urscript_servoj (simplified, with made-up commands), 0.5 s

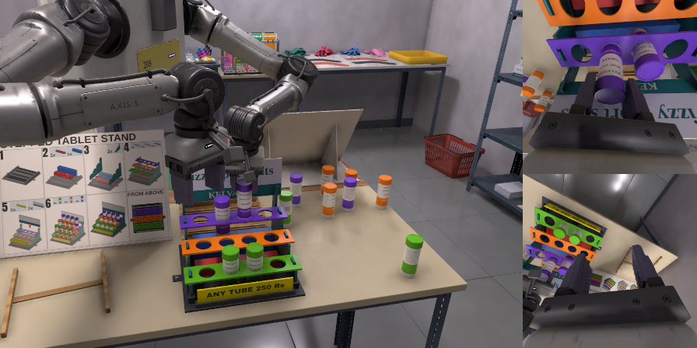R joints 42 79 -49 134 79 -91 75, 342 -360 360, 0 0 -100, -39 -92 0, 60. L joints 64 8 -101 108 66 -93 -151, 316 -36 211, -5 16 -99, -97 -25 1, 40. Torso joints 533. Base. Camera 619 -957 695, -25 87 -42, 96 28 2
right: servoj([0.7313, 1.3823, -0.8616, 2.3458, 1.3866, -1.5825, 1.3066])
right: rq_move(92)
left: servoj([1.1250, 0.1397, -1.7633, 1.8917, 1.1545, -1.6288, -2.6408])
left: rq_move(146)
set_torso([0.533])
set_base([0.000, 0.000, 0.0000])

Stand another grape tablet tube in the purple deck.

left: servoj([1.0715, 0.1325, -1.8172, 1.8140, 1.0884, -1.5631, -2.6747])
left: rq_move(105)
